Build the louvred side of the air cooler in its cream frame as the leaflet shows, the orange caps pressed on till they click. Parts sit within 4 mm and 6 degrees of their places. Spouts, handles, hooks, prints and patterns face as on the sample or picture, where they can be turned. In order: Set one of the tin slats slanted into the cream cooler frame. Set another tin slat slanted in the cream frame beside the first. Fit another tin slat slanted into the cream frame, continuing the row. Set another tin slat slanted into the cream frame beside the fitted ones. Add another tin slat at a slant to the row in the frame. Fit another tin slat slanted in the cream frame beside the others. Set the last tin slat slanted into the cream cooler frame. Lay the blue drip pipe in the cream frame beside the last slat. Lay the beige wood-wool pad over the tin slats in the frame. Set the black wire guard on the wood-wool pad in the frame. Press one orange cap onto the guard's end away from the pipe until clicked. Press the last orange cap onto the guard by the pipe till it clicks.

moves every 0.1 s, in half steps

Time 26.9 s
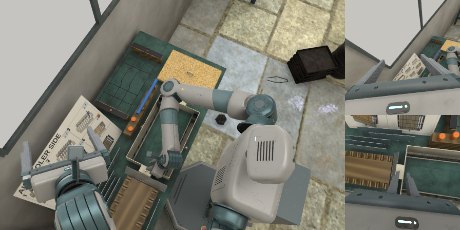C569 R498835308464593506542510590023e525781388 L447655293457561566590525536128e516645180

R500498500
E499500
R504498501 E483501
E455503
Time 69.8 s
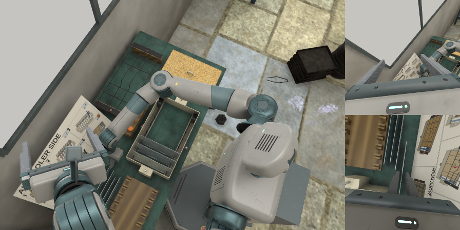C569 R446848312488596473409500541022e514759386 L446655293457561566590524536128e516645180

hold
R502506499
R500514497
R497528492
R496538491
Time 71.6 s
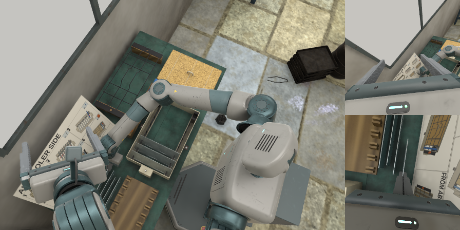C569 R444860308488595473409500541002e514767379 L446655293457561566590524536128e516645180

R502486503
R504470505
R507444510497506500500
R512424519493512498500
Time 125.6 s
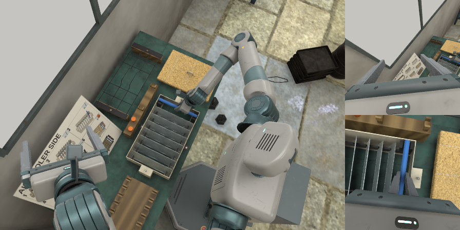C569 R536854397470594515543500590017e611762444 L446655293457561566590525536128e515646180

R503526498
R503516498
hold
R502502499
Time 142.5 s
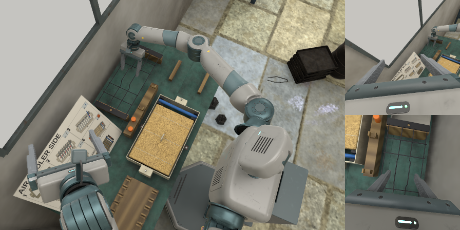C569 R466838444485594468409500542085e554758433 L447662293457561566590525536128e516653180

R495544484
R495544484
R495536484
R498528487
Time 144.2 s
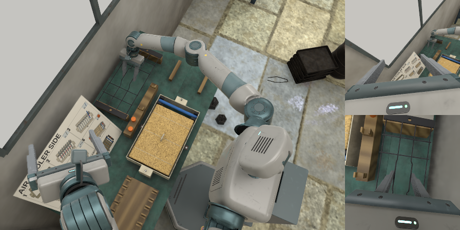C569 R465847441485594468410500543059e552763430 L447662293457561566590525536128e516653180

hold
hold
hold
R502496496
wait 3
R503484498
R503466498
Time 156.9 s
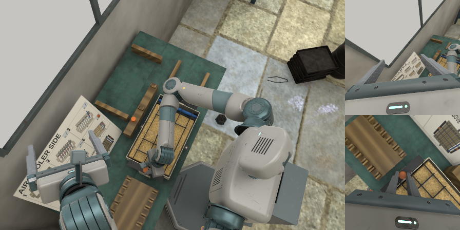C569 R493845305468594491475500597026e529788394 L446662293457561566590524536128e516653180

hold
hold
hold
R501504502
R501510502
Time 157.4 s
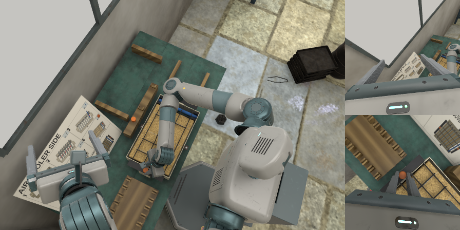C569 R493846305468594491475500597026e529789394 L446662293457561566590524536128e516653180

R501516502
R500518500
R500526500
R498532501
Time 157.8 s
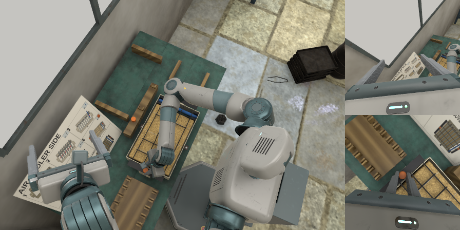C569 R493847305467594491475500597027e529789394 L447662293457561566590525536128e515653180

R497536500
R497536500
R498534501
hold
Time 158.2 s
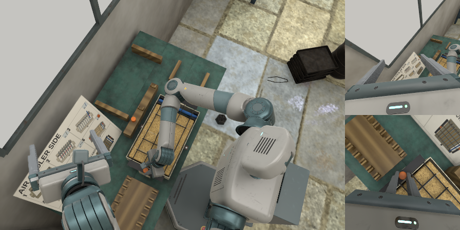C569 R493848304467594491475500597026e530790394 L447662293457561566590525536128e515653180

hold
hold
R500528500
R501522502
R501514502
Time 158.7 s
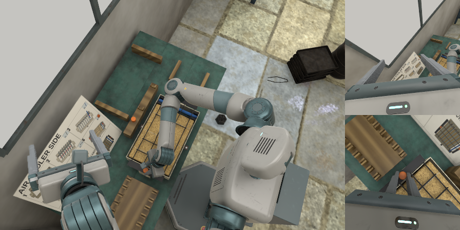C569 R493848304467594491475500597026e530790394 L447662293457561566590525536128e515653180

R504506502
R504500502
R507494502
hold
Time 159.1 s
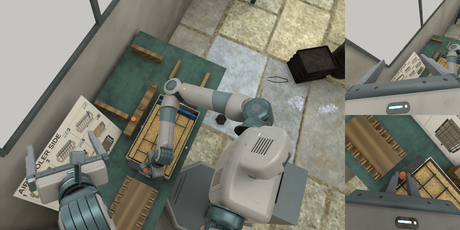C569 R493848304468594491475500597026e530790394 L446663293457561566590524536128e515653180

hold
hold
R504494502
R503494500
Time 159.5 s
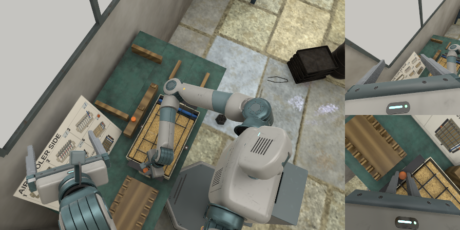C569 R493848304468594491475500597026e530790394 L446662293457561566590524536128e516653180

hold
hold
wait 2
R504494502498500501514
hold
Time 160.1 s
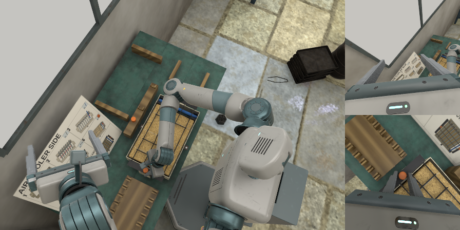C569 R493847304467594491475500597040e530790394 L446662293457561566590524536128e516653180

hold
hold
R503494500
R504482502
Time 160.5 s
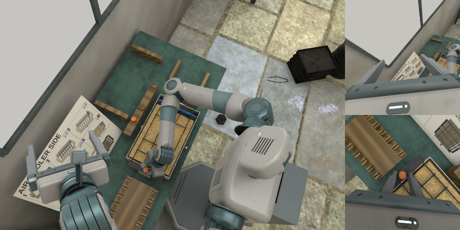C569 R493847305467594491475501597040e530790394 L446662293457561566590524536128e515653180

R506462508e488476507
R509442518500504500500e486464515
R504440545500508500500
R491458582500516500500
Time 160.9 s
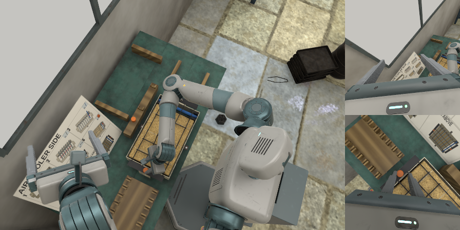C569 R494839308467594492477501597040e528786396 L446662293457561566590524536128e516653180

R481480612500522500503
R474494632500528500500
R471498637500528500500
R470500640501528502500e565472584
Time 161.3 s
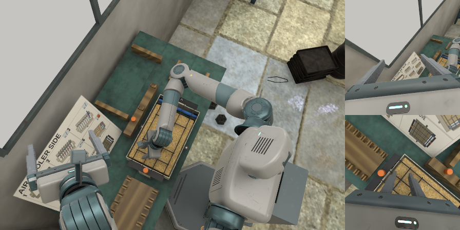C569 R489838329466594496491501600043e537782410 L446662293457561566590524536128e515653180

R469500638503528500500
R471500637501528502500
R471500637500530500500
R472500639500530500500
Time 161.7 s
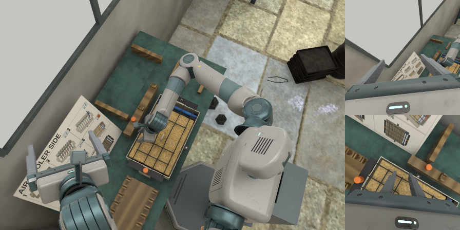C569 R484838350466594502507501600043e547778422 L446662293457561566590524536128e516653180

R472500636501528502500
R475500626501526502500e551472544
R479498606501522502500
R484498579500516500500
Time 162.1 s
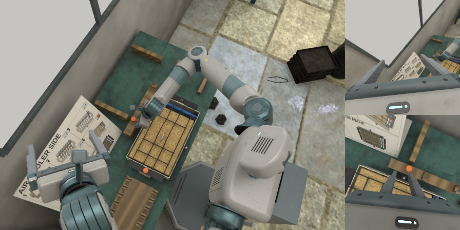C569 R480838370467594507521501598043e557774430 L446662293457561566590525536128e516653180

R490498550500510500500
R496498525
hold
hold
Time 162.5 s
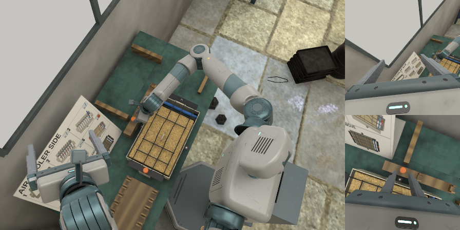C569 R479838375467594508524501597043e559772432 L446662293457561566590524536128e516653180

hold
R498506501
R494514502503500500500
R488528504
R484538505
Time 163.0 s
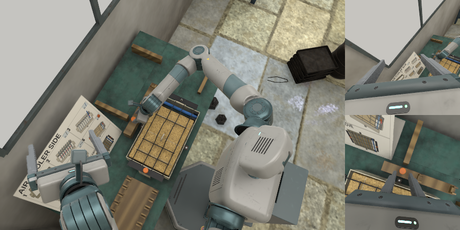C569 R477841375467594509524500597043e559773431 L446662293457561566590525536128e516653180

R481544504
R482544503
R487538502
R491530504
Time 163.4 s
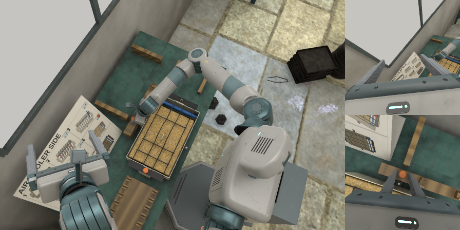C569 R474848376467594509524499597043e558777429 L446662293457561566590524536128e516653180

hold
R500508500
R502502499
R502500499500500500460
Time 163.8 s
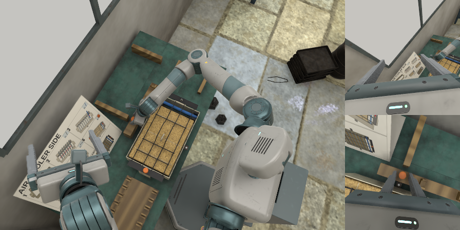C569 R474850376467594509524499597043e558778428 L446662293457561566590525536128e516653180

R502498499500500500460
R502498499500500500460
R503498500500500500490
R503498500500500500490
R503498500500500500490
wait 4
R502484499
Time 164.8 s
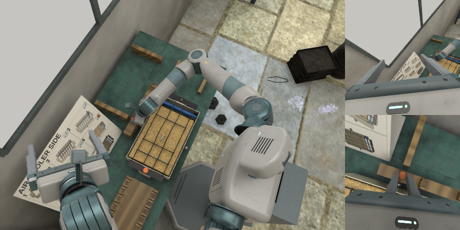C569 R474850376467594509524499597026e558778428 L446662293457561566590525536128e516653180

R506470501
R518448507
R540438517500498500500
R572446533500494500500e560460547
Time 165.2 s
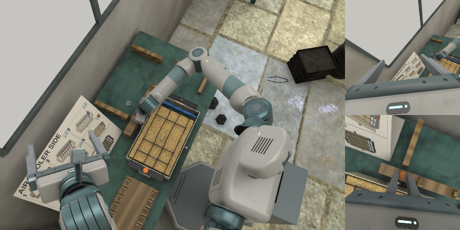C569 R476844377467594509524499597026e559775430 L446662293457561566590524536128e516653180

R605464546500492500500e593462557
R626482558500490500500e621464561
R636492561500490500500e636466558
R638494561500488500500
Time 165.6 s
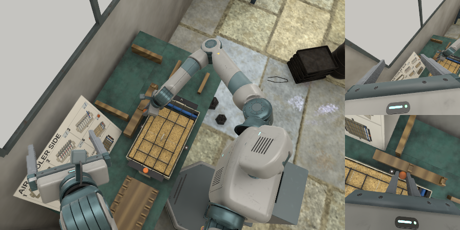C569 R493839385466594507519499598026e576769440 L447662293457561566590525536128e516653180

R637496559502488499500
R637494559500488497500
R634496559500490497500
R636494561499490498500
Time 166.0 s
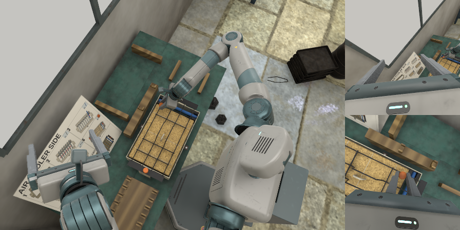C569 R515839395466594505513499599026e601762446 L447662293457561566590525536128e515653180

R634496559500490500500
R630496557500490500500
R618502551500490500500
R586512538500492500500
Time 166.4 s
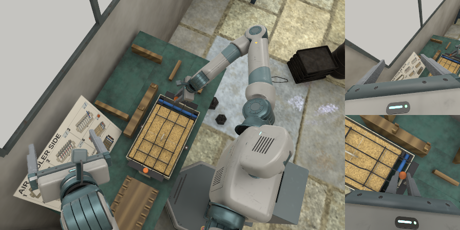C569 R536838405466594503507499600026e627751447 L447662293457561566590525536128e515653180

R551520522
R523520508502496499500
hold
hold
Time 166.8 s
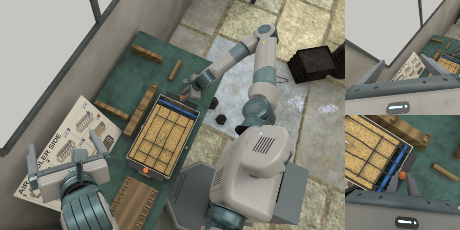C569 R542841407466594503504499600026e633747446 L446662293457561566590525536128e515653180

R502500499500500500500
hold
hold
hold
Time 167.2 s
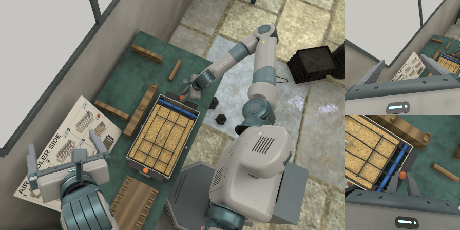C569 R542842408466594503504499600026e633747446 L447662293457561566590525536128e515653180

hold
hold
R498498497
hold
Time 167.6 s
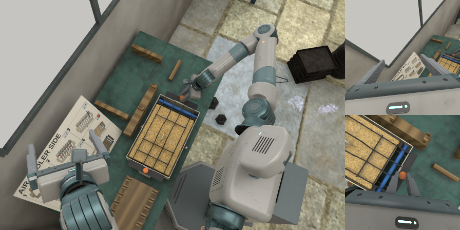C569 R542842408466594503504499600026e633748446 L446662293457561566590525536128e515653180

hold
hold
hold
R502504499
R503512500
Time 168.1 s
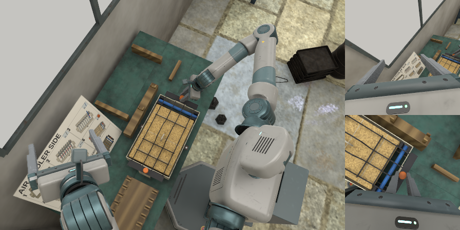C569 R542842408466594503504499600026e633748446 L447662293457561566590525536128e515653180

R504520499
R503522498
R502516496
hold
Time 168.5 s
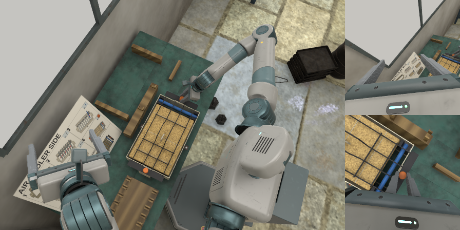C569 R542845408466594503504499600026e632749446 L447662293457561566590525536128e515653180

hold
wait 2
R502504499
R500510500
R499516498
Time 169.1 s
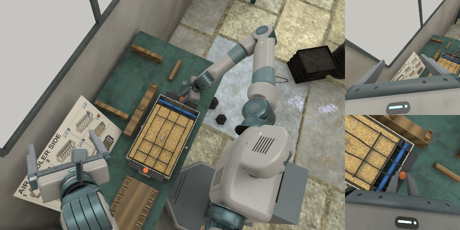C569 R542846408466594503504499600026e632750446 L447662293457561566590525536128e515653180

R499518498
R499524498
R497528500499500498500
R496534498
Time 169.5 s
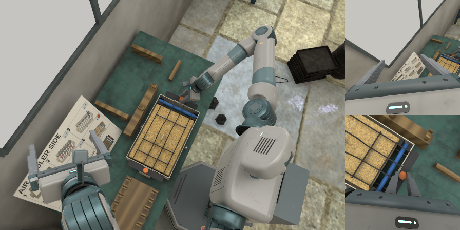C569 R542848408465594503505499600027e632750446 L447662293457561566590525536128e515653180

R497532500
R497532500
hold
hold
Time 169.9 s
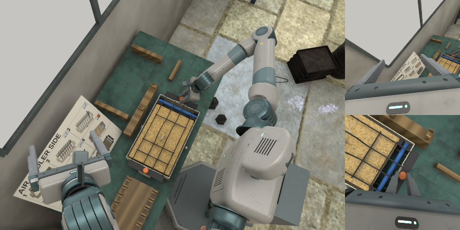C569 R542848408465594502505499600026e631750446 L447662293457561566590525536128e515653181

hold
R497526500
R499520498
R499512498
R502504499
R502498499
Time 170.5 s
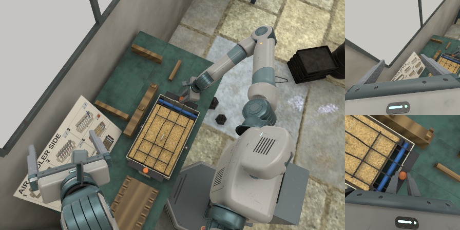C569 R542848408466594502505500600026e631750446 L447662293457561566590525536128e515653181

R502494499
R502492499
hold
hold
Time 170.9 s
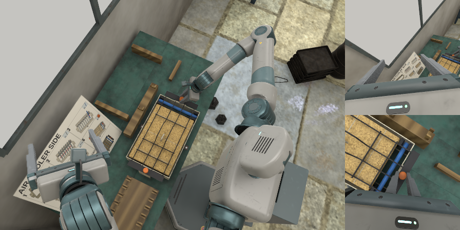C569 R542848408466594502504500600026e631750446 L446662293457561566590525536128e515653180

hold
hold
R502492499501500502513
hold
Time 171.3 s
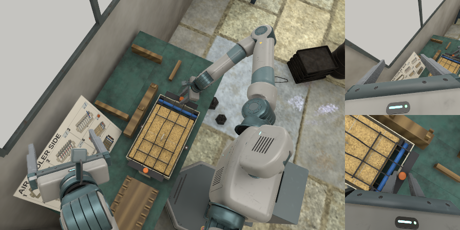C569 R542847408466594502504499600039e632750446 L447662293457561566590525536128e515653180

hold
hold
hold
R503490498
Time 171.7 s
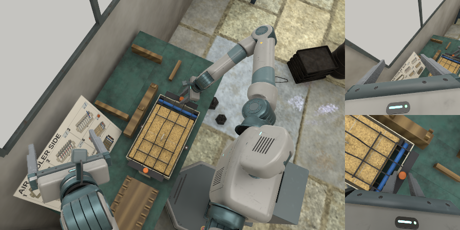C569 R542847408466594502504499600039e632750446 L447662293457561566590525536128e515653180

R505474496
R506448498
R503424500
R486404511
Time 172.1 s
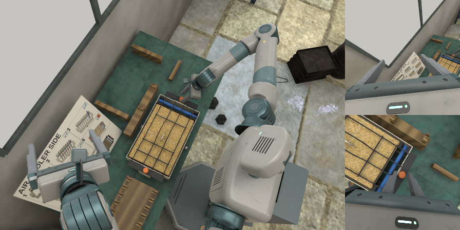C569 R542839408466594502505499600039e634747446 L447662293457561566590525536128e515653180

R466396521
R449396526
R446404528
R456424521
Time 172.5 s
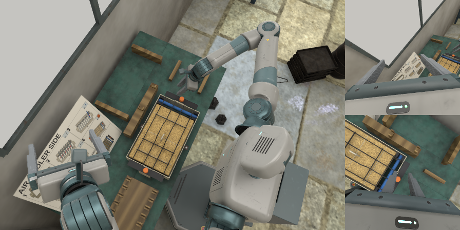C569 R535823412466594502505499600039e634743446 L446662293457561566590525536128e515653180

R470444513
R485468506
hold
hold
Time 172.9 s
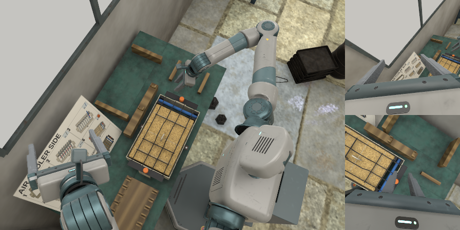C569 R532818414466594502504499600039e632743447 L447662293457561566590525536128e515653180

hold
R500498497
hold
R500498497
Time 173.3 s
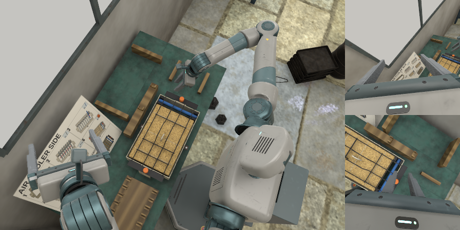C569 R532818414466594502504499600039e632743447 L446662293457561566590525536128e515653180

hold
hold
hold
hold
